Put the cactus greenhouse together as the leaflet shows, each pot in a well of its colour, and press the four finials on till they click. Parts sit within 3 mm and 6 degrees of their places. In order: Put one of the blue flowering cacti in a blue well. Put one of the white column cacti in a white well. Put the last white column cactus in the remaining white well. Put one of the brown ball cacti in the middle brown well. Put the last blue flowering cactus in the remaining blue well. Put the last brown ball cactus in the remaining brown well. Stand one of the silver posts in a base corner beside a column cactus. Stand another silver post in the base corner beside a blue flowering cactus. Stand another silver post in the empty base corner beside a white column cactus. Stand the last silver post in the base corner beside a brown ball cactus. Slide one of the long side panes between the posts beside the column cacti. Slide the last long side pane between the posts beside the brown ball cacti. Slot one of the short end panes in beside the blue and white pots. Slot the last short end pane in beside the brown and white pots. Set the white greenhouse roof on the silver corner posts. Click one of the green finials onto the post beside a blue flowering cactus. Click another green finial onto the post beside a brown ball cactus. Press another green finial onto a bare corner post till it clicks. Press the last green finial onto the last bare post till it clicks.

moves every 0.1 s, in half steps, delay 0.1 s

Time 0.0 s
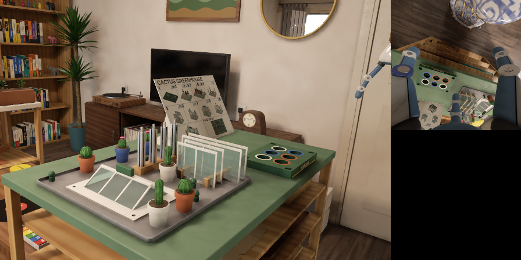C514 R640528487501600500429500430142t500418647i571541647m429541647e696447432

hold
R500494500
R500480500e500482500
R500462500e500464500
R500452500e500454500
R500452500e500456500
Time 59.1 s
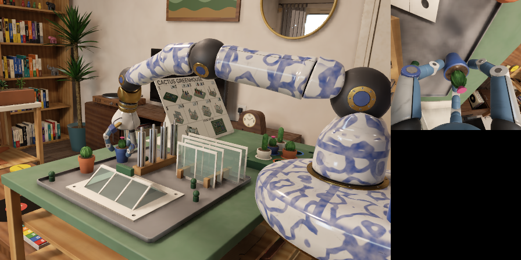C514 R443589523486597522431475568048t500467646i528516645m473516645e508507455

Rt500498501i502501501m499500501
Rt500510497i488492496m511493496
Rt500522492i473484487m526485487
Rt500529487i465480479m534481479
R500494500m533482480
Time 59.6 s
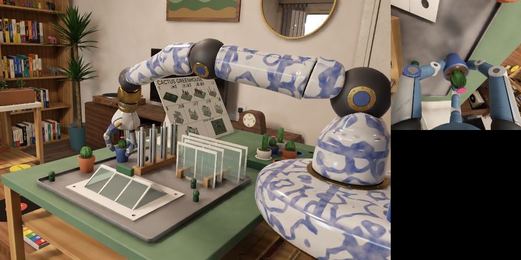C514 R443589523486597522431475568044t500469646i526516645m475514645e508507455

R501470498t500527488i468481481m531483482
R501440498t500525489i469481482m530483483
R505412496t500524489i470482483m529484483e502452485
R506396497m529484484
R506390497t500523490i471482484
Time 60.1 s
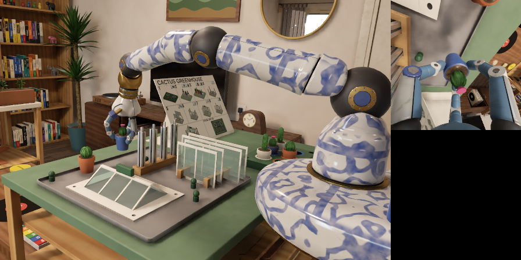C514 R443569523486597522431474568044t500469645i526516645m475514645e509497452

R509390496
R523394499
R544406504
R572436511
R596466518
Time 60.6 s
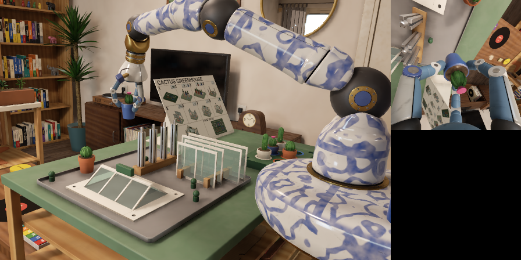C514 R452547524485596522432474568044t500469646i526516645m475514645e515479449

R608486520e536432477
R610496521
R608498520
R610498521
R610498521
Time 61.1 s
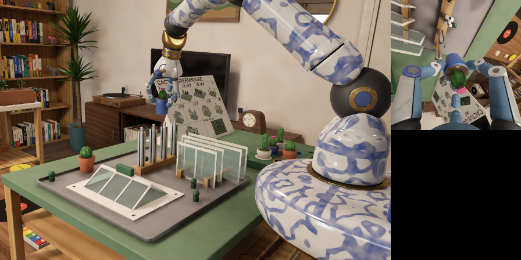C514 R481546529485596522432474568044t500469646i527516645m475514645e526463445

R609500523
R609500523
R610498521501502498500
R608498520
R608498520m528485485e537480512
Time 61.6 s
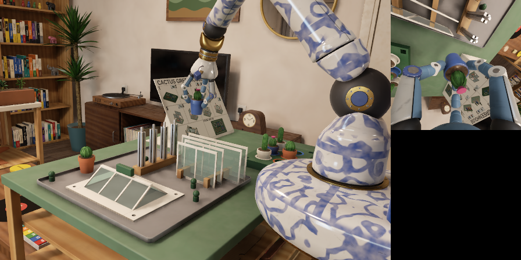C514 R510546534485596522432474568044t500469646i527516645m475514645e539453448

R610500521
R610498521
R608498520
R608498520
R608500520
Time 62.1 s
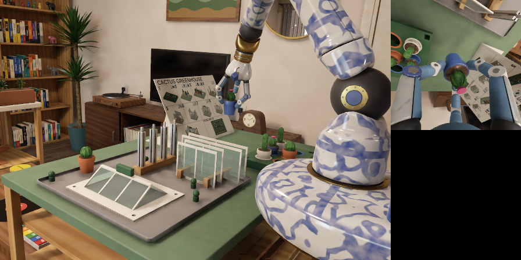C514 R542546540486596522432474569044t500469646i527516645m475514645e550449453

R609498523
R610500521498502499500
R608500520
R608498520501502498500
R610498521e533510530
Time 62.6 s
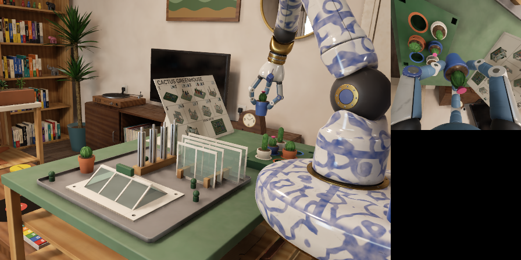C514 R568546545486597522433475569044t500469646i527516645m475514645e561449460

R610498521e533514535
R608502520
R604514520
R596532518
R566564513
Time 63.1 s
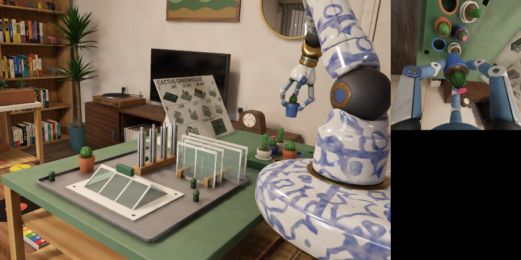C514 R596549551486597522433475569044t500469646i527516645m475514645e571455471

R535592506
R512604502
R502602501
R498586499e502538533
R498564499
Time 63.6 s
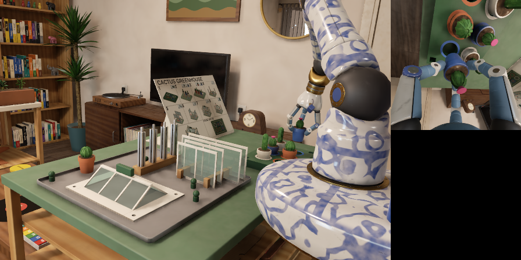C514 R601574552486597522433475569044t500469646i527516645m475514645e576465482

R497534498
R498510499
hold
hold
hold
R501512498
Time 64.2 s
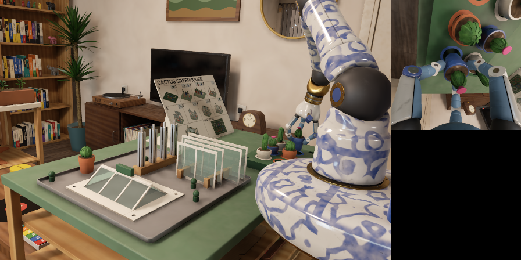C514 R601579552486597522433475569044t500469646i527516645m475514645e576467483

R501526498
R500534500
R500532500
R500526500
R500518500
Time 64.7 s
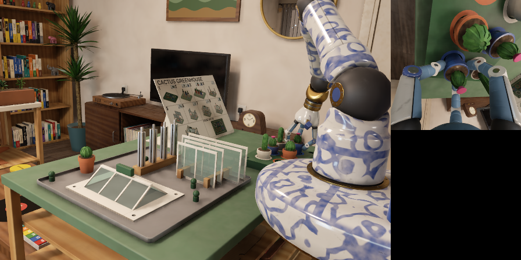C514 R601586551486597522433475569044t500469646i527516645m475514645e577471486

R498508499
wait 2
R500500500
Rt500518493i477486489m522489490
Rt500506498i492495497m508496497
Rt500499500i500500501m499500500
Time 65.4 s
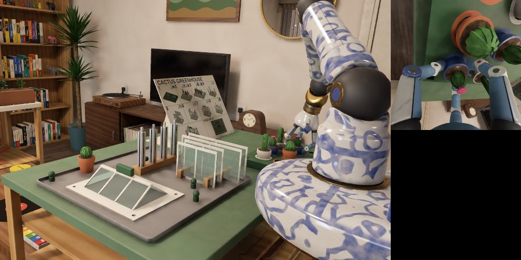C514 R601588551486597522433475569044t500469646i527516646m475515645e577472487

R500498500t500499500i501500500m499500500
Rt500498500i501500500m499500500
Rt500498500i502501500m499501500
R500500500
R500496500t500498500i502501500m499501500
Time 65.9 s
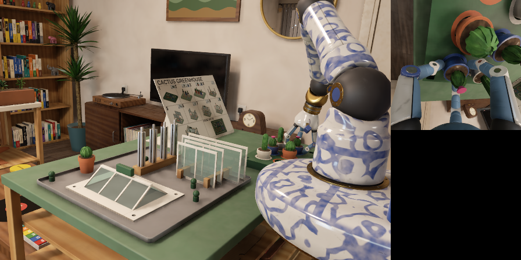C514 R601587551486597522433475569051t500466646i529517646m472516646e577472487

R500474500t500497500i503502500m496503500
R500448500t500497500i503502500m495503500
R497426498t500497501m496503501
R489418496i502500501m497501501
R458430485499498502500
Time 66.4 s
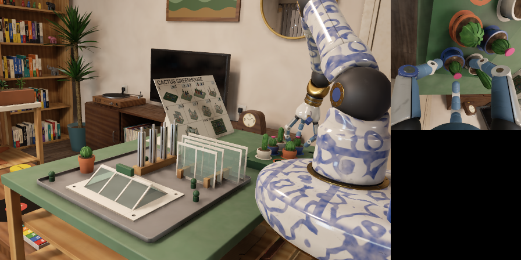C514 R600576551486596522433474569060t500462646i532519646m467519646e575464481

R423448477499496502500i501500500m499500500e455462458
R406460472498494499500
R399466470497494501500
R399466470499494502500
R399466470499492502500
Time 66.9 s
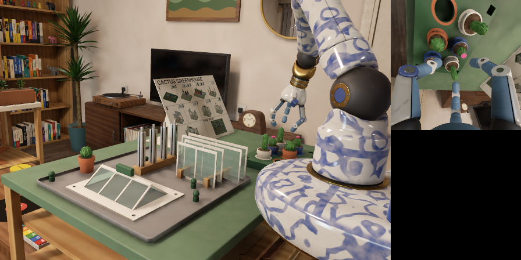C514 R576562544485596521430474566062t500461647i534519646m466519646e564454468

R398466469499492502500
R399468470499494502500
R400472469499494502500
R399476468497494501500
R396480468497494501500e463492463
